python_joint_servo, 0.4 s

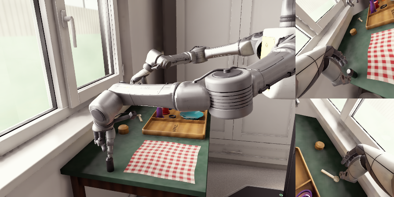R joints 69 43 -65 94 56 -61 41, 753 -87 904, -1 0 -100, 89 46 -1, 25, tips 15 30 134, 26 71 135, 6 71 135, -11 43 72. L joints 53 67 -54 78 105 -54 -38, 711 431 834, 0 0 -100, -64 76 0, 42, tips 14 -22 134, 26 -80 135, 6 -80 135, -11 -43 72. Torso joints 659. Base. Camera 358 1071 1242, 27 -92 -29, -96 -27 -5
right.servo_j([1.199, 0.750, -1.140, 1.641, 0.981, -1.061, 0.716])
right.gripper.move(0.025)
right.move_thumb(0.015, 0.030, 0.134)
right.move_index(0.026, 0.071, 0.135)
right.move_middle(0.006, 0.071, 0.135)
right.move_ring(-0.011, 0.043, 0.072)
left.servo_j([0.927, 1.178, -0.945, 1.361, 1.826, -0.936, -0.671])
left.gripper.move(0.042)
left.move_thumb(0.014, -0.022, 0.134)
left.move_index(0.026, -0.080, 0.135)
left.move_middle(0.006, -0.080, 0.135)
left.move_ring(-0.011, -0.043, 0.072)
torso.move(0.659)
base.move(0.000, 0.000, 0.000)

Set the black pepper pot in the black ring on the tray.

right.servo_j([1.196, 0.751, -1.140, 1.643, 0.975, -1.058, 0.718])
right.move_thumb(0.015, 0.031, 0.134)
left.servo_j([0.920, 1.168, -0.945, 1.351, 1.824, -0.931, -0.679])
left.move_middle(0.006, -0.081, 0.135)
base.move(0.000, 0.000, 0.001)
